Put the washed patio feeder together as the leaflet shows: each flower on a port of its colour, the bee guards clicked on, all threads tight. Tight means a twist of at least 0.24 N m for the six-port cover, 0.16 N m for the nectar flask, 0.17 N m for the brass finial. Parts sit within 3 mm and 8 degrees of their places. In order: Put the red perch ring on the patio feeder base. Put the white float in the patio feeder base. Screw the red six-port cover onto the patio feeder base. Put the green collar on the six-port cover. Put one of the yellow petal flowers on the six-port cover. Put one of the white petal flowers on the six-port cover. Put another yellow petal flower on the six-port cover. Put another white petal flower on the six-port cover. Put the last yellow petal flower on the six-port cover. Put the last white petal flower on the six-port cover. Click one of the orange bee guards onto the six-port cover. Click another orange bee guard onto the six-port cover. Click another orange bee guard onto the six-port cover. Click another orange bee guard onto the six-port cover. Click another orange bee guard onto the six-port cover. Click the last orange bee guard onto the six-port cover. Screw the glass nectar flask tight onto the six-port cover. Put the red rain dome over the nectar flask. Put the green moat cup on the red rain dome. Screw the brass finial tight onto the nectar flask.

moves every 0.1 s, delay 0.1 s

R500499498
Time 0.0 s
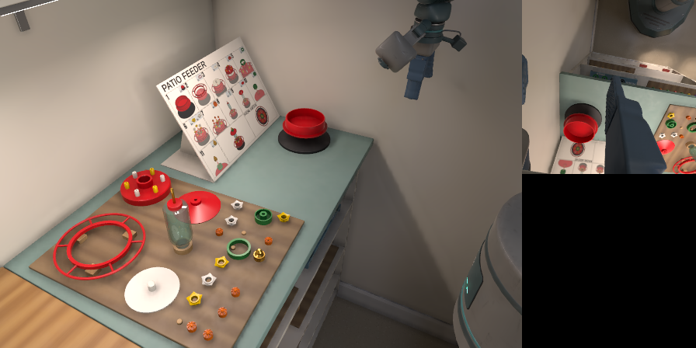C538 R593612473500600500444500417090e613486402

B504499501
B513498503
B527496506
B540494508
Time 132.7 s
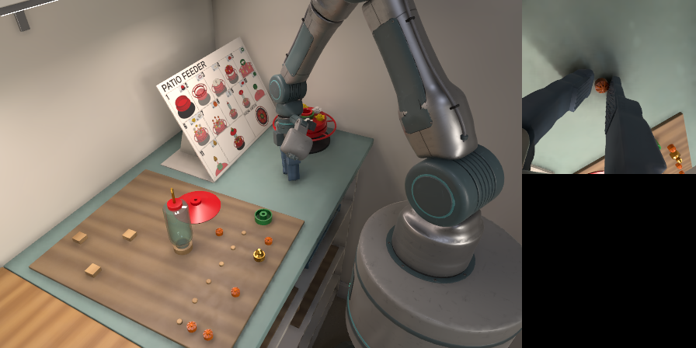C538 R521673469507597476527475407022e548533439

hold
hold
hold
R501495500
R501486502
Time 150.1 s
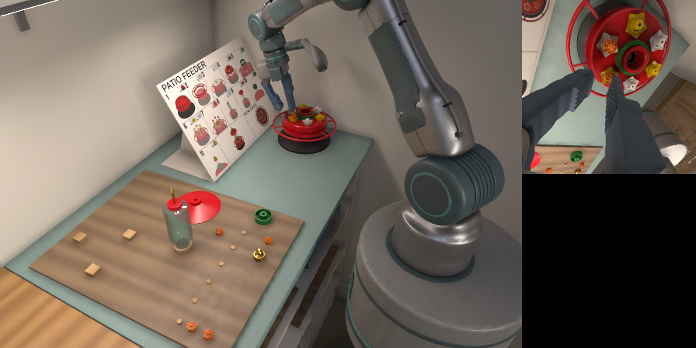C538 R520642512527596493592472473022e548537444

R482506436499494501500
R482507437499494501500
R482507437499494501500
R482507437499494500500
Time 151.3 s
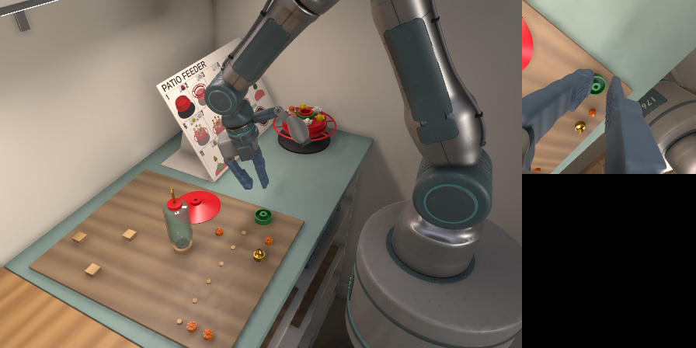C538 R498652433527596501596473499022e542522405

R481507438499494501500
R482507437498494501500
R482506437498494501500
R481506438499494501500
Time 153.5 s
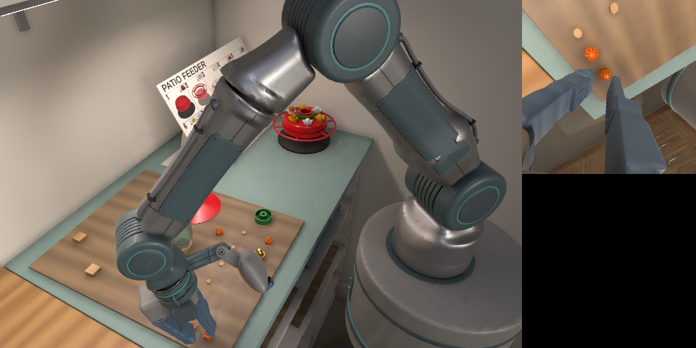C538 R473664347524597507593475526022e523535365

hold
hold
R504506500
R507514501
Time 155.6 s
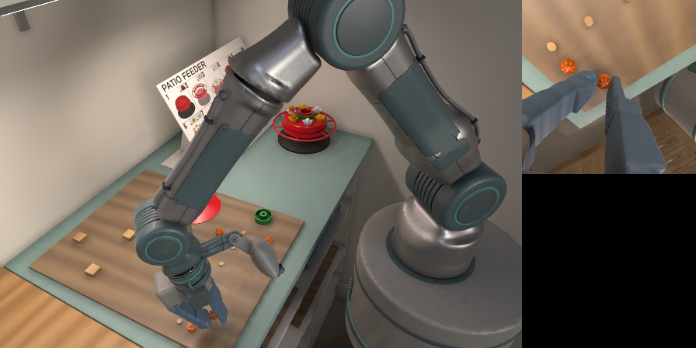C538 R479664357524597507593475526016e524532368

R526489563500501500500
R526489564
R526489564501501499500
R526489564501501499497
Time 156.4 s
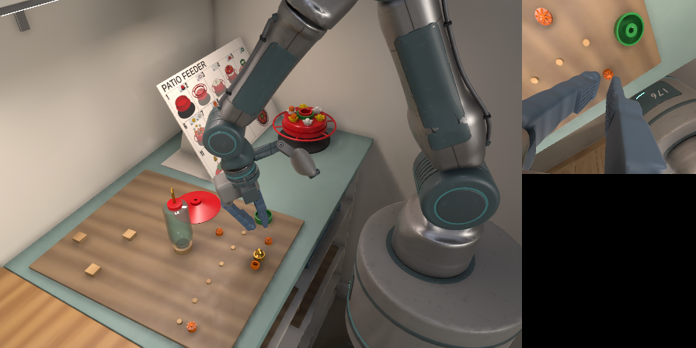C538 R499656410524597504594475524014e542520394

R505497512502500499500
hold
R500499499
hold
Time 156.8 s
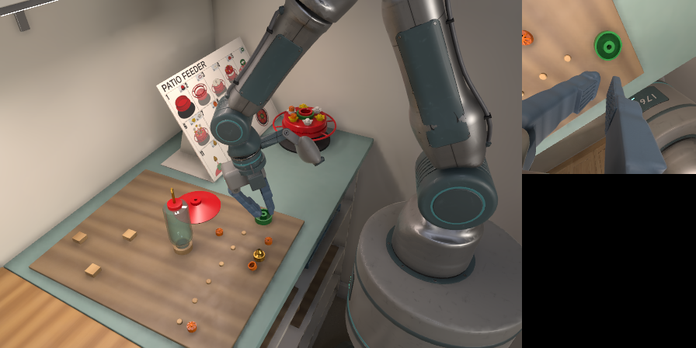C538 R501655416525597506594474523014e544520397

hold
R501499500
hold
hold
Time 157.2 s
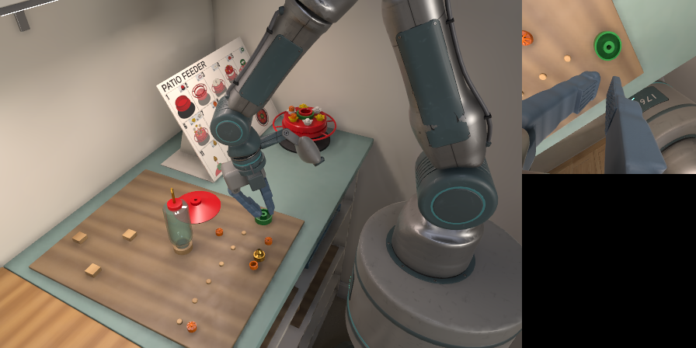C538 R501655416525597506594474523014e544520397

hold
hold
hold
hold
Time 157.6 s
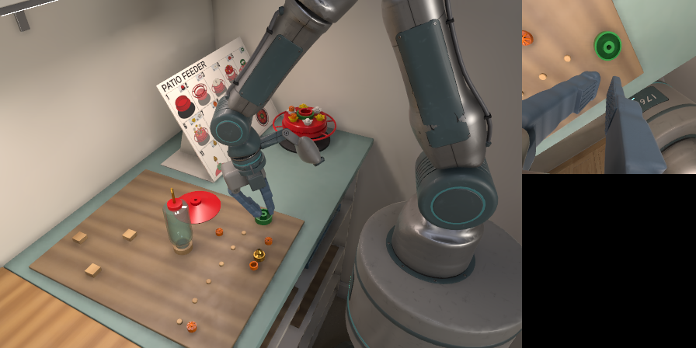C538 R501655416525597506594474523014e544520397

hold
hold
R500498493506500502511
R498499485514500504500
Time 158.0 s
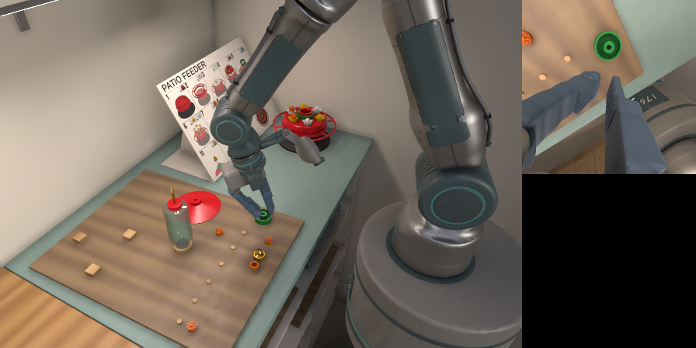C538 R501655416525597507594474523014e544520397

R497503474523501506500
R495507467528501507500
R494509462532500508500
R493509460535501509500
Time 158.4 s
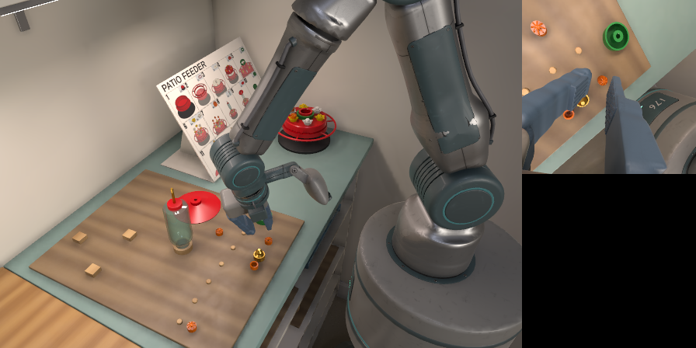C538 R500657405517590539596476514025e543519385

R492509459537501510500
R492508459537501510500
R494507462533500508500
R497506477524500506500
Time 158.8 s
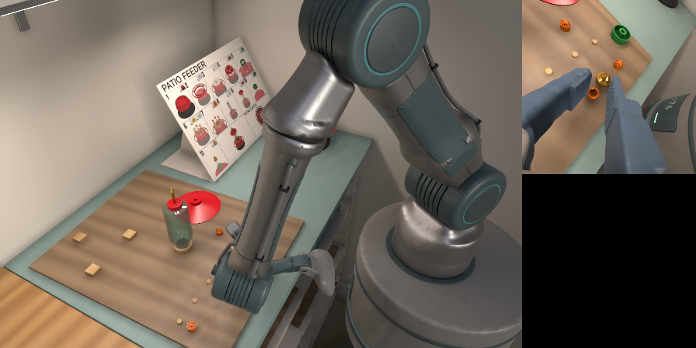C538 R496662387508559580599485502025e527533357

R500506492514501503500
R501503501506501501500
hold
hold
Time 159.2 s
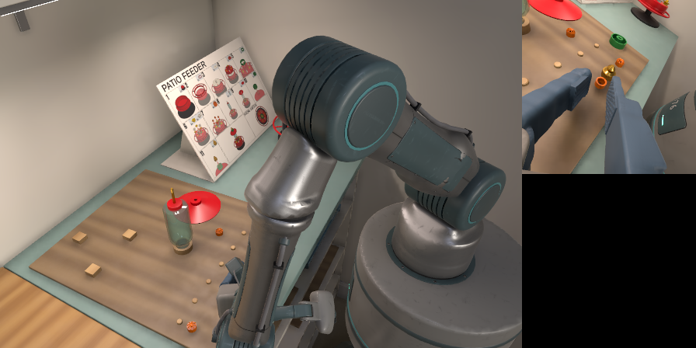C538 R496664383506543590599489499025e520547343

R502499501
R503502505
R504505510
R503507513
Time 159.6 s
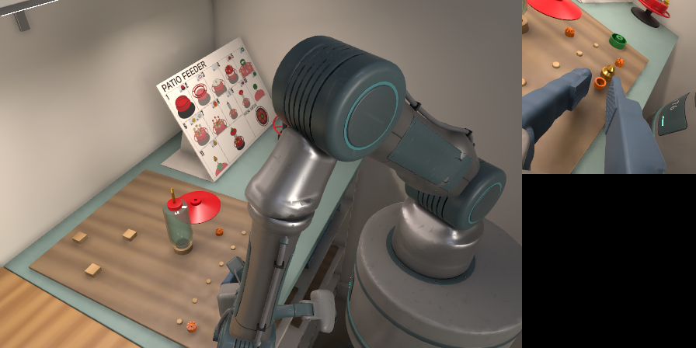C538 R496665384506544590599489499025e520547343

R502506513
R501504511
R500503508
R500501505
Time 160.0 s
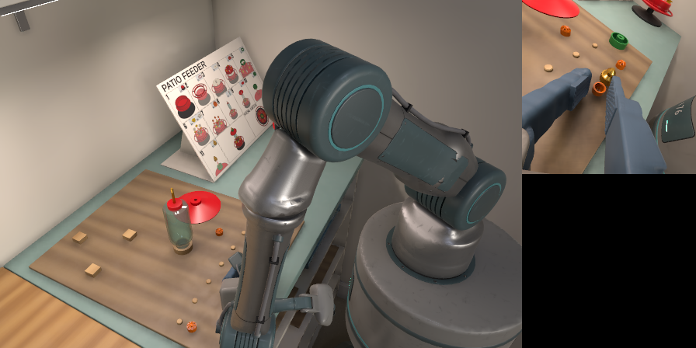C538 R496667389506544590599489499025e517548345

hold
hold
hold
R501499500499500501488
hold
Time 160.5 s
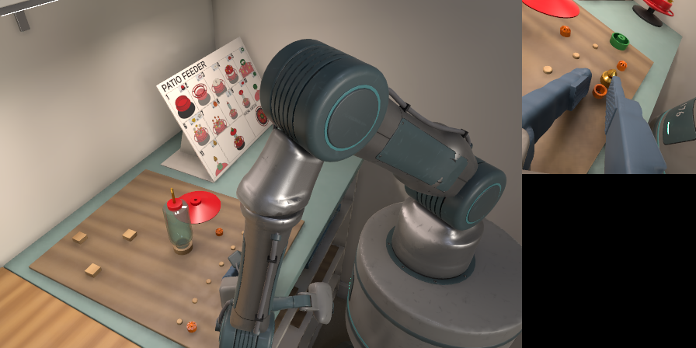C538 R496668390506544590599489499025e517549346

R501499500500500500500
hold
hold
hold
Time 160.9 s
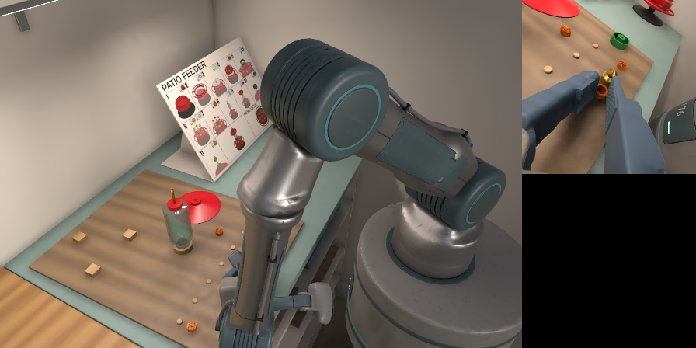C538 R496668390506544590599489499015e517548346

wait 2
R501491501
R502484501498501500500
R507483503488504499500
R512487506477509497500
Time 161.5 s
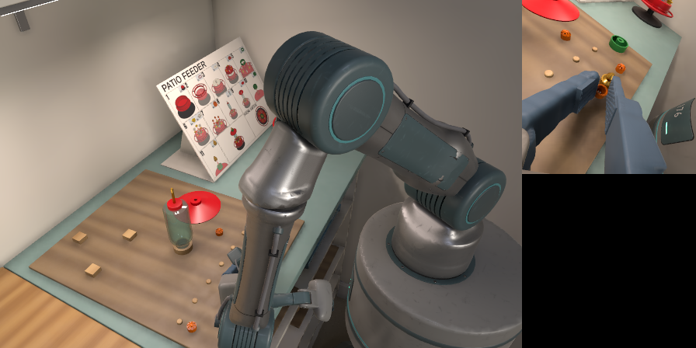C538 R496665390507545589599489498015e519546347

R516490510467513497500
R518493511461516498500
R520496515459516500500
R520498520460516502500
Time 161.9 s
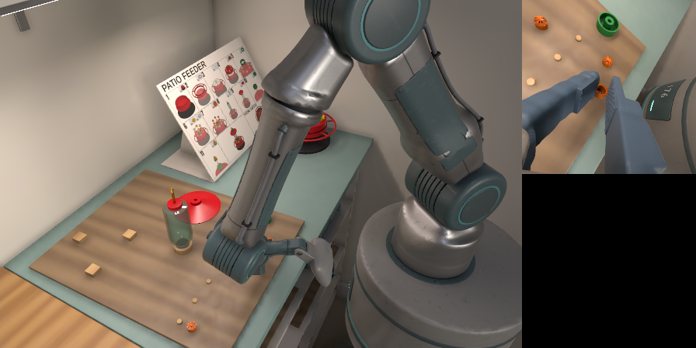C538 R502661393522577560598482488015e531527369

R520501528463515504500
R518504533466514505500
R518506537468513507500
R518507540471512508500
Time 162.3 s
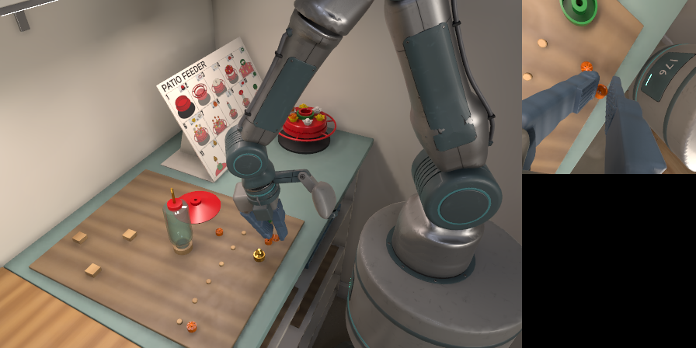C538 R509661405525597505595477478015e544519393

R518508542473511508500
R516508540475510508500
R513508535479509508500
R510508524486506506500
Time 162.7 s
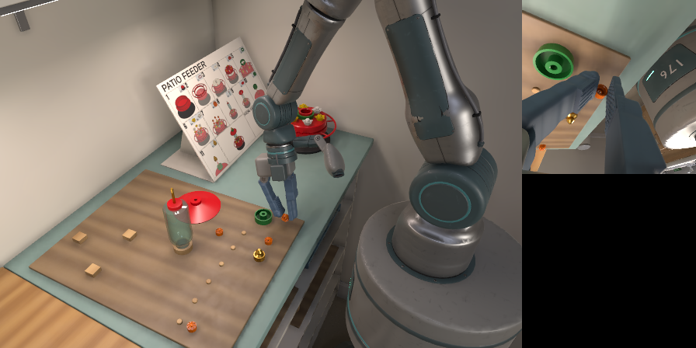C538 R516665422511592463593477472015e546523417

R506508513493503503500
R503505503498501501500
R501502500
hold
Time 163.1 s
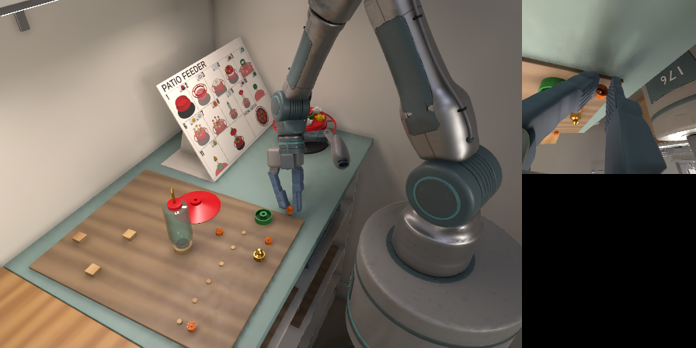C538 R519668430503586449593479469015e547528429

hold
hold
hold
R500499498
hold
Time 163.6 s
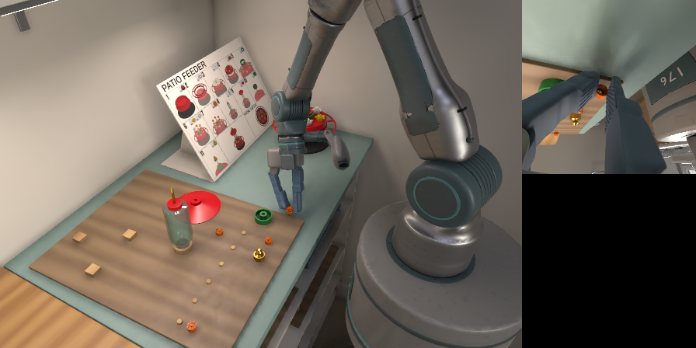C538 R519668430503586450593479469015e547528429

R500499498
hold
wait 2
R501501500
R501504501
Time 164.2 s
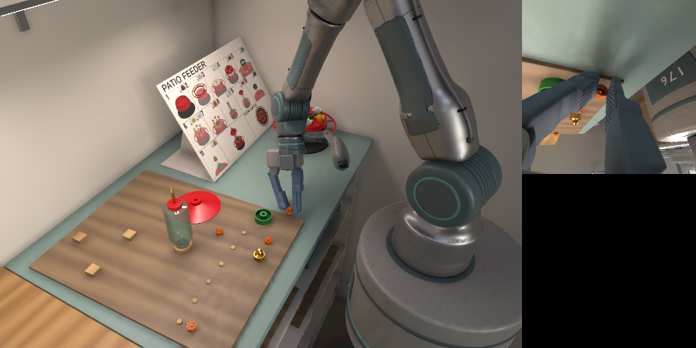C538 R518668430503586450593479469015e546528429

R501506501
R501506500
hold
hold
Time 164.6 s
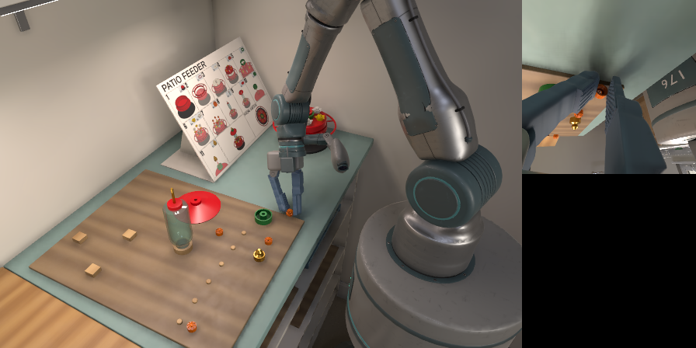C538 R519671430503586450593479469015e545530431

hold
R500499499500500500518
hold
hold
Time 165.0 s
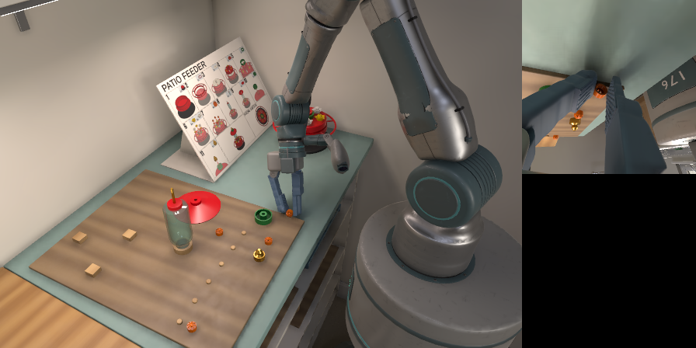C538 R519671430503586450593479469026e545530431

hold
hold
R501500498
R502500498
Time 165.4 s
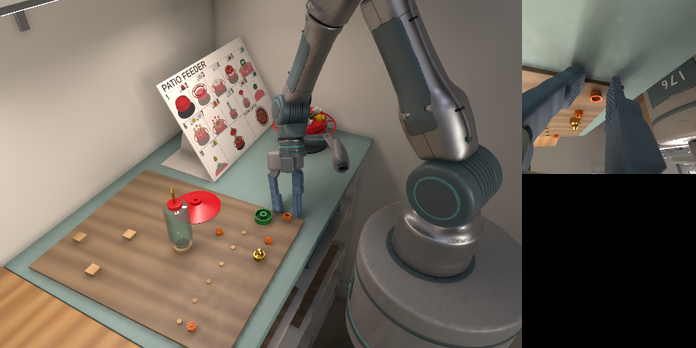C538 R519671430503586450593479469032e545530431

R503497499
R503492501
R501483505
R500477509
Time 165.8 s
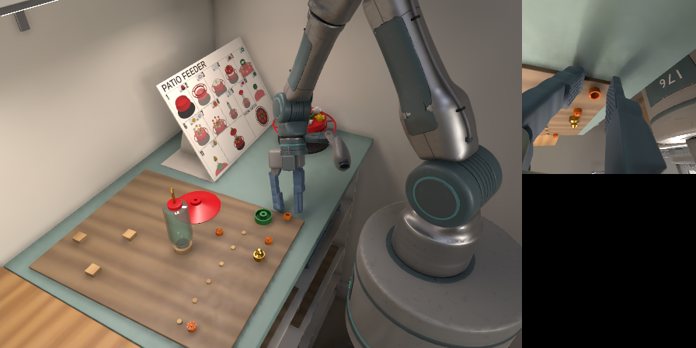C538 R519669431503586450593479469033e546529430

R500477510
R500481507
R500489504
hold
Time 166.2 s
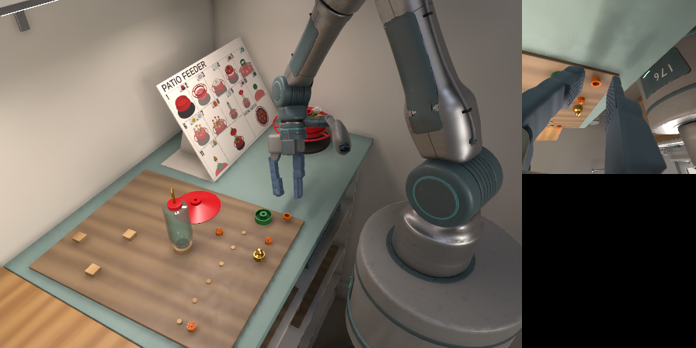C538 R519660435503586450593479469033e551526427

R501499499
hold
hold
hold
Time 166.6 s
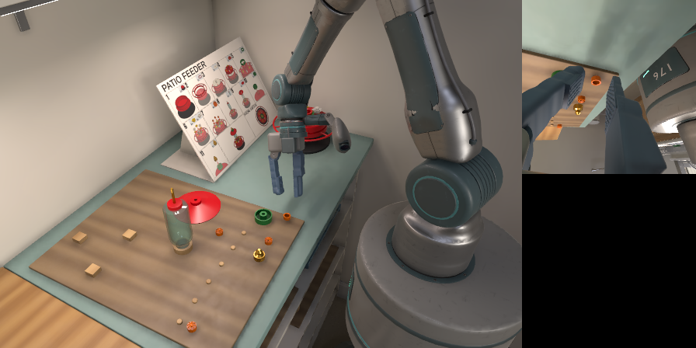C538 R519660435503586450593479470033e551525427

R500499499
R500499499502503499491
R499498500505510497500
R498498501510519494500
R497500502515528490500
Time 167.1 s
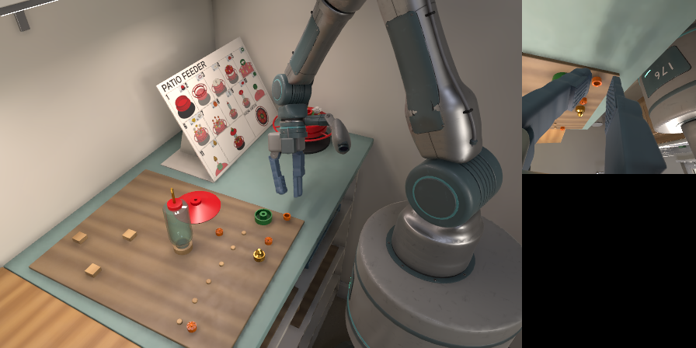C538 R519660435502588452590478463024e552524425

R498502501517535486500
R498502501516539482500
R498502502513540479500
R498502502511540478500
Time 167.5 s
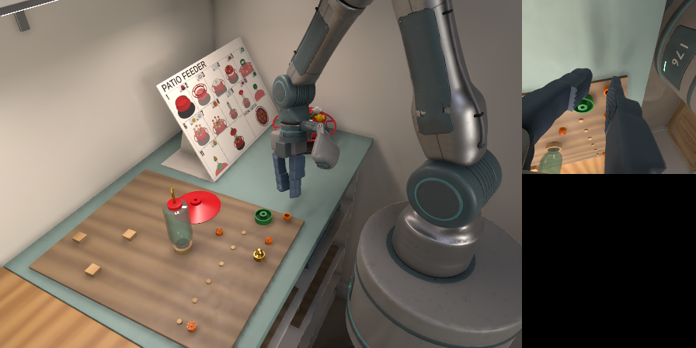C538 R518661436502596472557476422024e554520416

R500502501507541476500
R500502499504542475500
R500502498500543474500
R499501497495543474500
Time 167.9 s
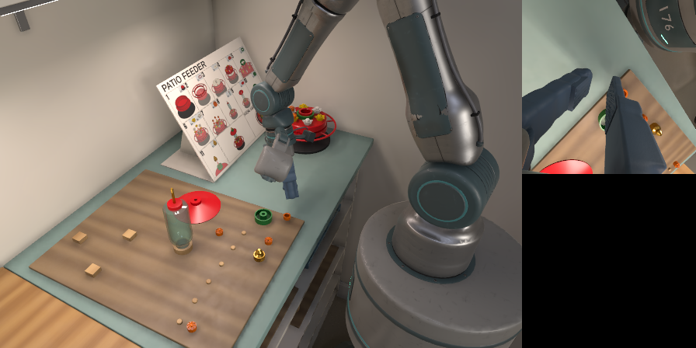C538 R517662437521595476495477403024e547523417

R498501496491543476500
R497501495487543478500
R496500494484543480500
R495500494480543483500
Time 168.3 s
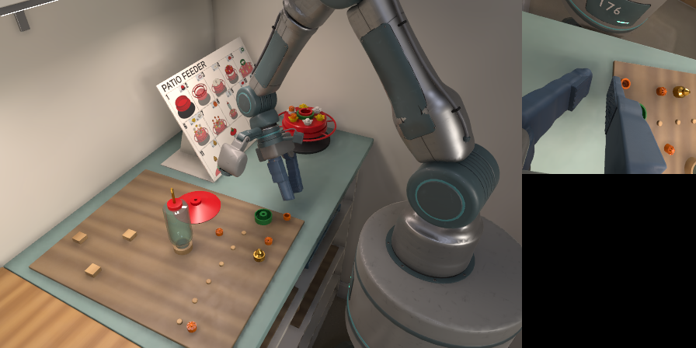C538 R516663435530580449432480430024e538534430

R493500494479541486500
R492500495479538490500
R493499495482532494500
R495499495487523497500
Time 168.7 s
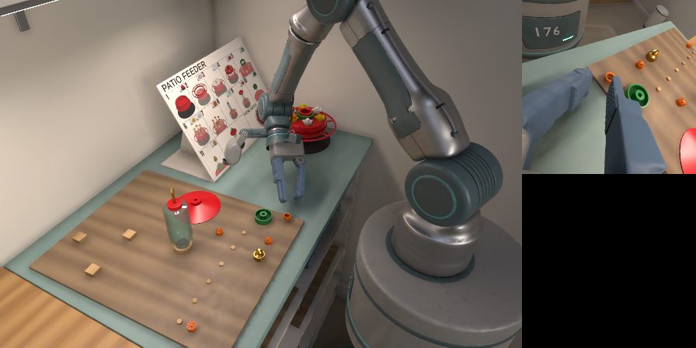C538 R513663433504556417402487486024e540545448

R496500495492514499500
hold
hold
hold
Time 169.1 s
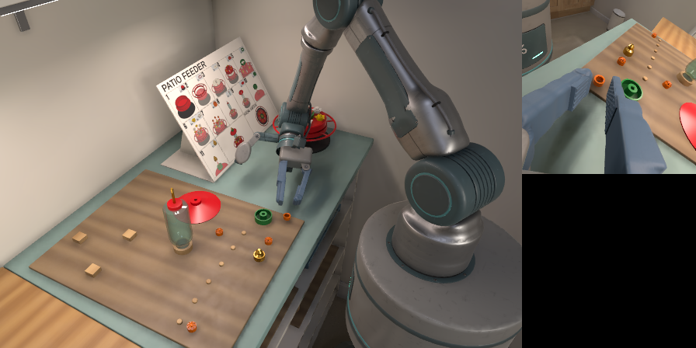C538 R511664432485544411401489512024e543550454

R501502493
R500505487
R499506484
R499506485
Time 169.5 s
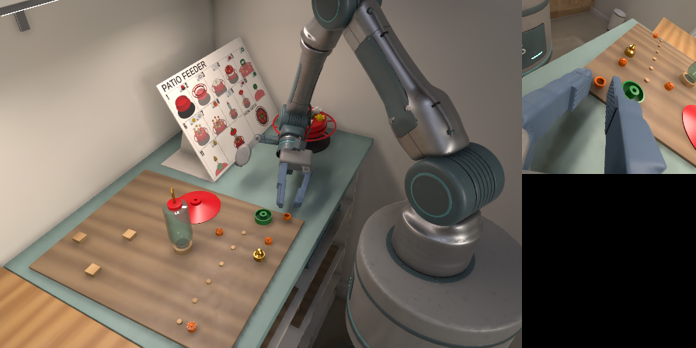C538 R511665430485544411401489511024e542550454

R500505487
R501504490
R501501493
R501499497
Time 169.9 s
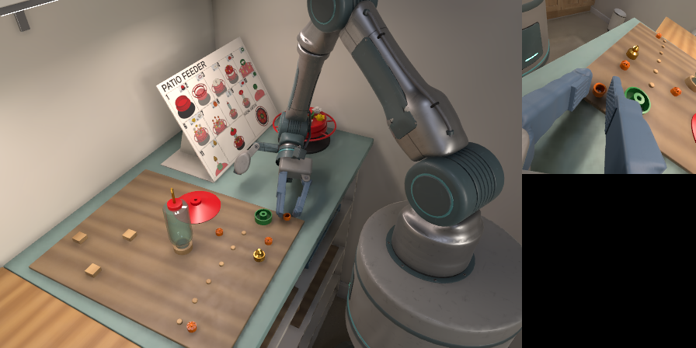C538 R511668425485544411401489511024e540551453

hold
hold
R500499499500500500489
hold
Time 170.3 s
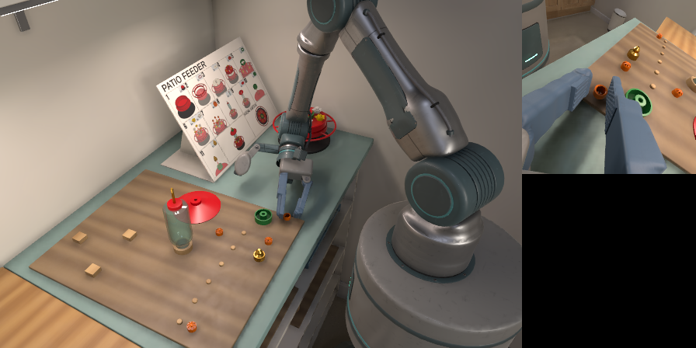C538 R511668424485544411401489511024e540550453

hold
hold
hold
R501499499500500500497
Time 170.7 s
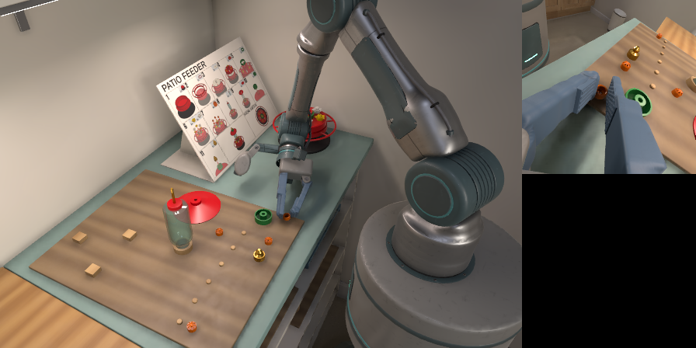C538 R511668424485544411401489511015e540550453

hold
hold
R500499498
hold
hold
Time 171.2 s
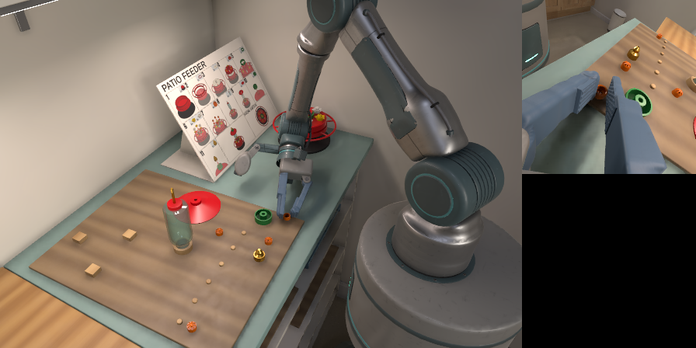C538 R511668424485544411401489511015e540551453

hold
hold
R500499498
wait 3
R501490499
R501483499503497501500
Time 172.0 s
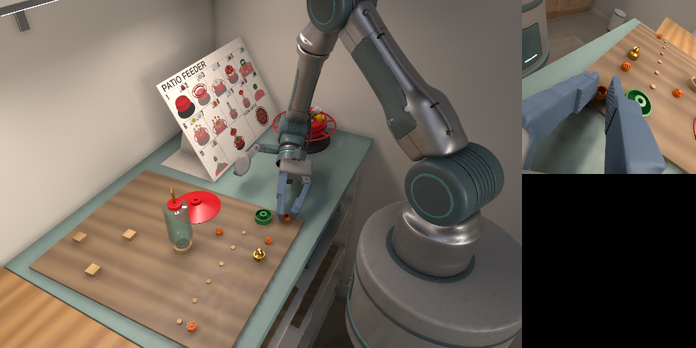C538 R511668424485544411401489511015e540550453

R503486501511486502500
R504496503519474503500
R504502506525465507500
R505503508527461511500
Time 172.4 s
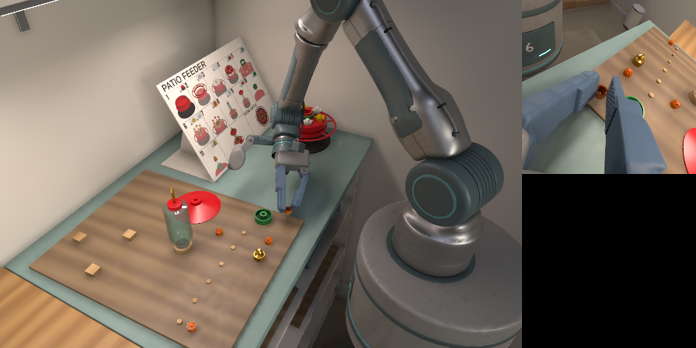C538 R512663425500556417401486491015e539543444

R504502509527459516500
R502502509525459519500
R499502509521459523500
R497502510517460525500
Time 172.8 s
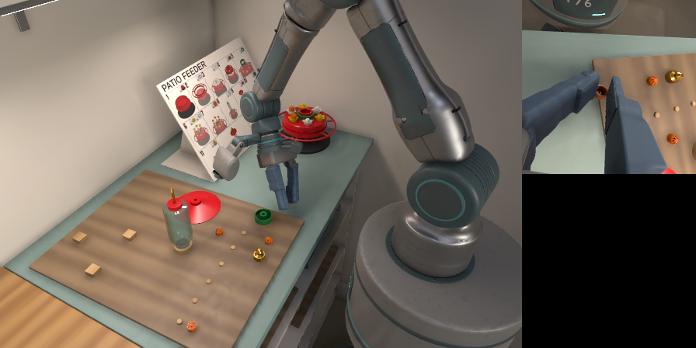C538 R513665429523585453428482433015e539531425

R495501510513460528500
R492501509509461529500
R492500508505465527500
R492500507502470523500
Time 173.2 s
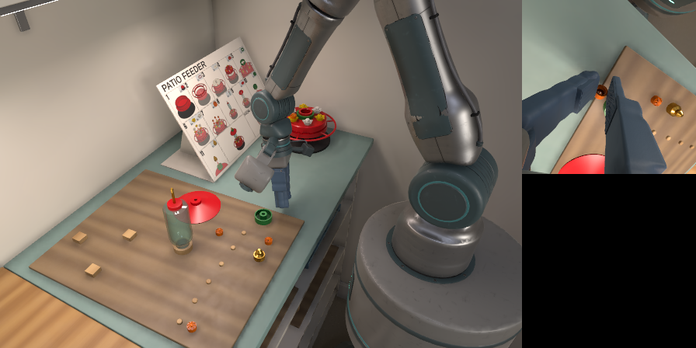C538 R510666433505598481486481403015e548522414

R492500505499472521500
R491500504496473520500
R491500504494473520500
R490500504492472520500
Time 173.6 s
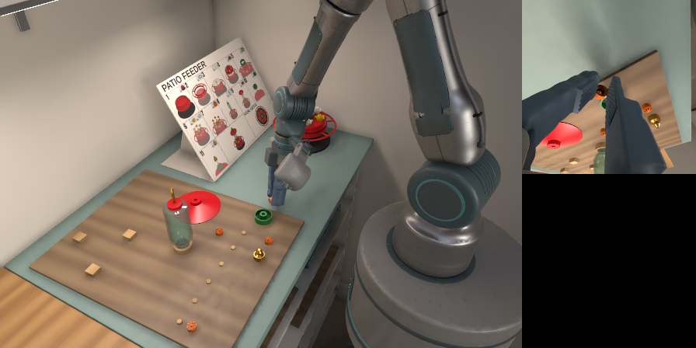C538 R507666435483596477533484407015e552521418

R489500504488467522500
R487499505484463523500
R489499505481464521500
R492500504481469516500
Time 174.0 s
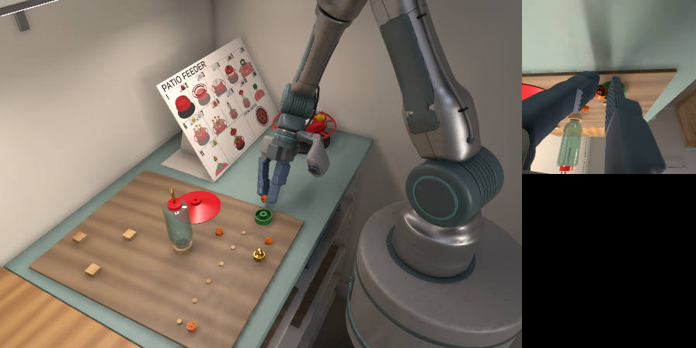C538 R502666438472582450575487435015e549530433

R496502502486477510500
R498503500491485506500
R500501498496493503500
hold
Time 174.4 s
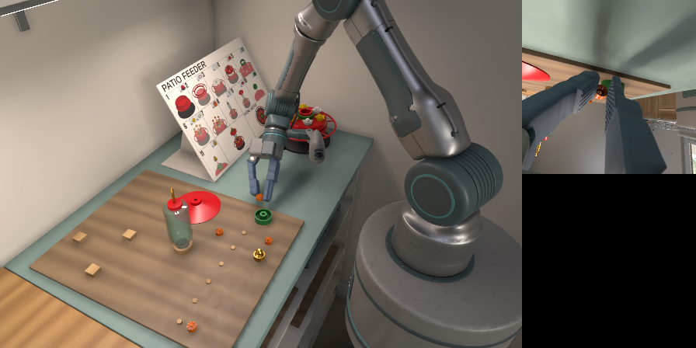C538 R499667439482565426594491469015e541544447

hold
R500499499
hold
hold
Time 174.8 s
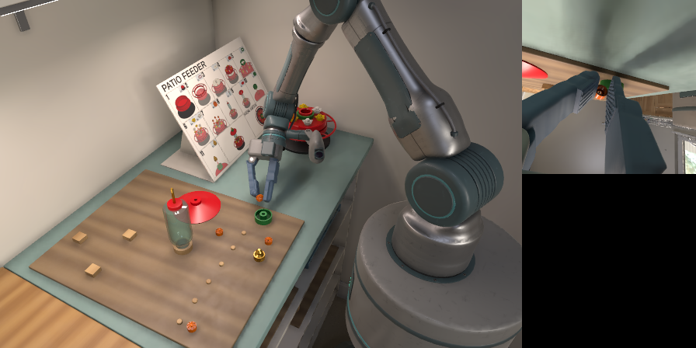C538 R500668439482564425595491470015e540545448

R501501500
R502504501
R502505502
R501505501
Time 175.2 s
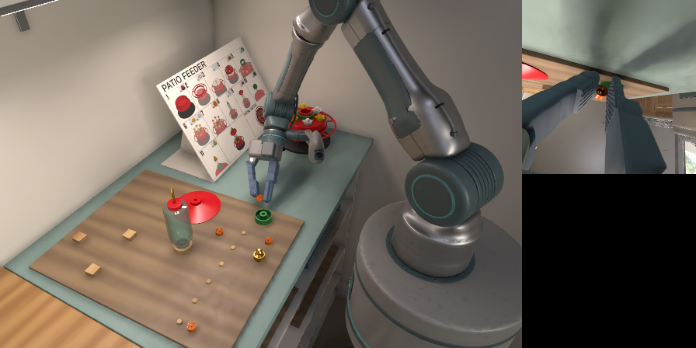C538 R500668440482564425595491470015e540546448

R500504499
hold
hold
R501498499
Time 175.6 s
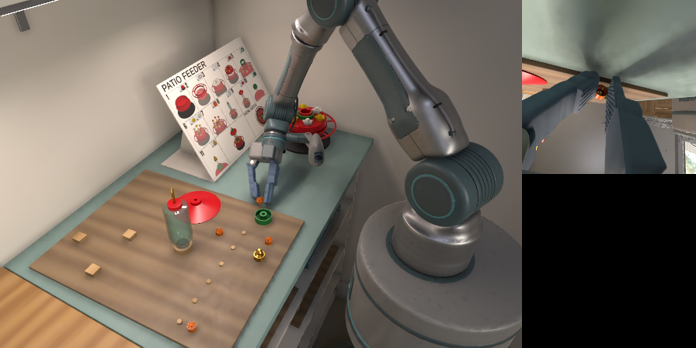C538 R500671440482564425595491470015e540547450

hold
hold
R500499499500500500516
hold
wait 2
